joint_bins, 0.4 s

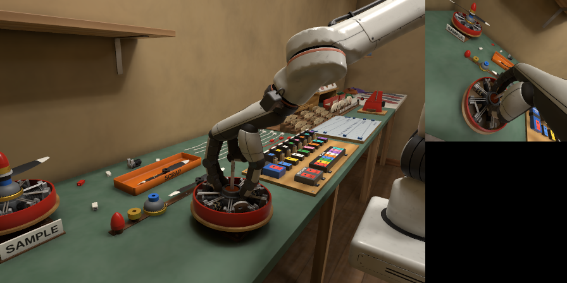R joints -61 -3 116 -58 65 65, 394 383 76, 0 -1 -100, 100 -2 0, 40, tips 22 38 176, 34 99 178, 9 100 178, -14 57 88, -30 56 79. Torso joints 327. Base. Camera 110 821 334, 59 -76 -29, -79 -62 1

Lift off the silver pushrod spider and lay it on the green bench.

128 127 126 128 130 125 44 128 131 128 128 126 128 128 125 128 128 129 127 128 129 128 128 128 128 128
